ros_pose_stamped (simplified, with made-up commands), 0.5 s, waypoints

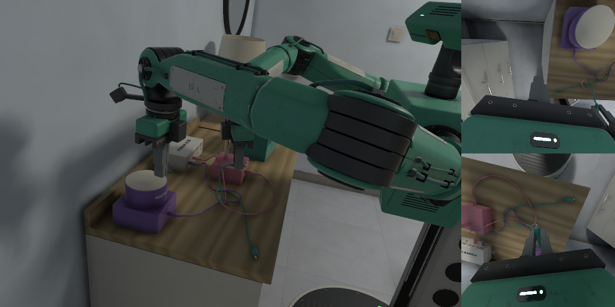R 503 184 205, -5 -13 -99, -42 90 -10, 11. L 620 389 251, 0 0 -100, -11 -99 0, 0. Base. Camera 349 959 588, 20 -89 -41, -96 -27 12
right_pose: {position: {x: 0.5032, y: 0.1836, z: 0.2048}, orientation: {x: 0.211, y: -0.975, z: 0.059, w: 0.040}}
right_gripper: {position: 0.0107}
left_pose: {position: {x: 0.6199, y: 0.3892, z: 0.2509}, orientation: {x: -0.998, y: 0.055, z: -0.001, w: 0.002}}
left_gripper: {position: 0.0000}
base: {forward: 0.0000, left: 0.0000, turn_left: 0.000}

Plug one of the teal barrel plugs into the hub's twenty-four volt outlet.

right_pose: {position: {x: 0.5817, y: 0.1270, z: 0.2136}, orientation: {x: 0.487, y: -0.867, z: 0.102, w: -0.008}}
right_gripper: {position: 0.0002}
left_pose: {position: {x: 0.6199, y: 0.3891, z: 0.2510}, orientation: {x: -0.998, y: 0.055, z: -0.001, w: 0.002}}
base: {forward: 0.0002, left: 0.0000, turn_left: 0.000}
